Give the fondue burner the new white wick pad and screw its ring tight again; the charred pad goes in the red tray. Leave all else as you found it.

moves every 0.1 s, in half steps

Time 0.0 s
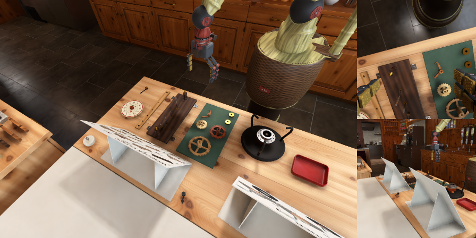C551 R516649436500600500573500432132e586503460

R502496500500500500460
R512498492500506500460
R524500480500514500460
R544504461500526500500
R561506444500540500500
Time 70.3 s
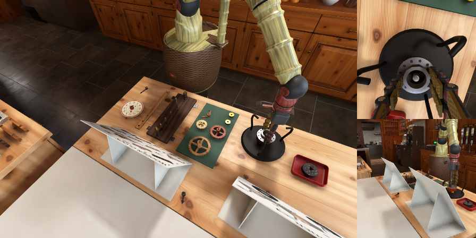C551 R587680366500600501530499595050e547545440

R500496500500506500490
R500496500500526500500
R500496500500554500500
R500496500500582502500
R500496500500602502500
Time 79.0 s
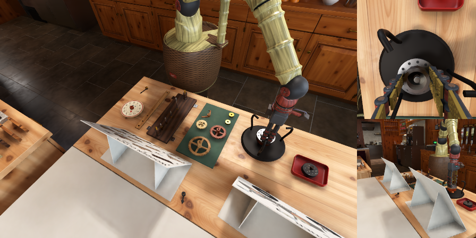C551 R587680365500600501451501413051e548546439

R498496502498516500490
hold
hold
hold
hold
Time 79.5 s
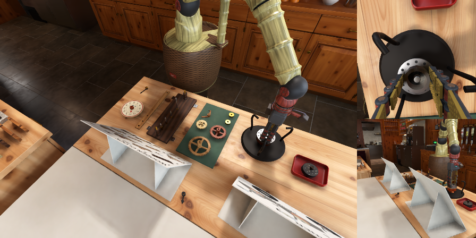C551 R587680366500600501446501416050e548545439

R500496500498502500512
hold
R500496502500500500500
hold
R499486504
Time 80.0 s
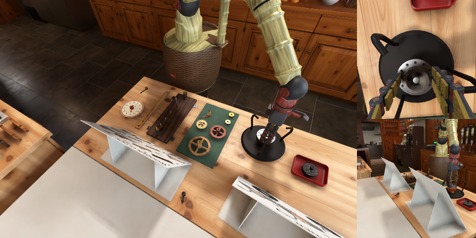C551 R587680365501600501445501416062e547545439

R499472504
R499448504
R499424504
R500406502500500500540
R499396504500500500540
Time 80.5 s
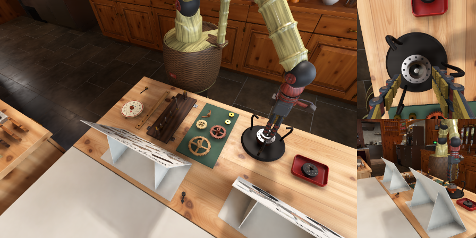C551 R587664365501600500445501416062e545537443

R500396502500500500540
R500400502500500502540
R500420502502500502540
R500440502502500500540
R500464502502500500540
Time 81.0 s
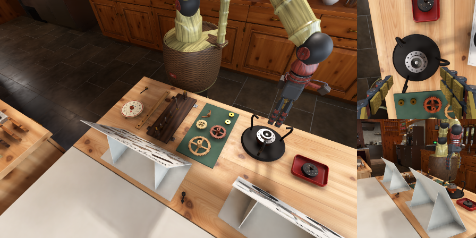C551 R587645365500600500445500416096e543527449

R500482502500500500540
hold
hold
hold
hold
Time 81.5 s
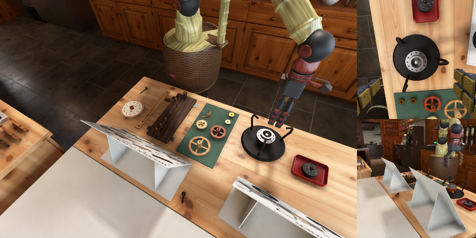C551 R587644365500600500445500416132e542526449

R499496504
hold
R499496506
hold
hold
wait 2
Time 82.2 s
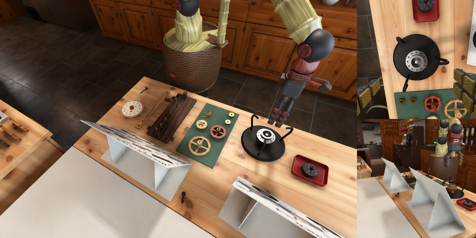C551 R587644365500600500445500416132e542526450

hold
hold
hold
hold
hold
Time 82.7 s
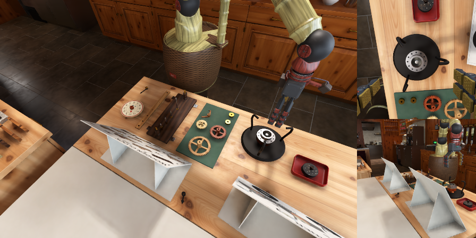C551 R587644365500600500445500416132e542526449

done
